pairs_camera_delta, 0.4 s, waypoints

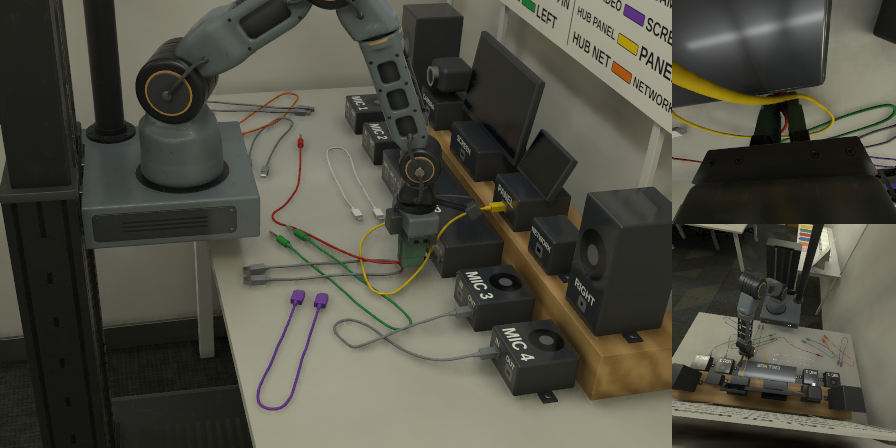R 131 56 1578, -4 86 51, 24 51 -83, 12. Base. Camera 889, 4 -86 -51

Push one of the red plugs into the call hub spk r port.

position x=+6 y=+0 z=+2 rotation rx=+0.0 ry=-0.1 rz=-0.1 grip=-12 | base forward=+0 left=+0 turn_left=+0.0
